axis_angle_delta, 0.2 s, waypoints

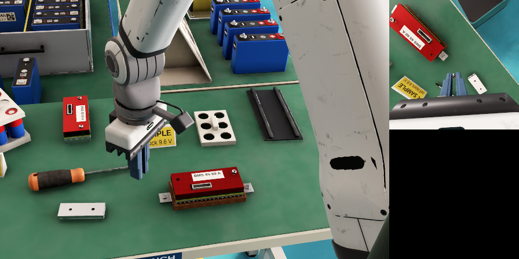R 458 260 87, 1 0 -100, -87 50 0, 8. Camera -110 209 630, 78 -6 -62, -4 -100 5

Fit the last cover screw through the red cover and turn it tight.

position: 0.6 -1.7 0.0; rotation: -0.01 -0.01 1.00 29.5; gripper: 0.0
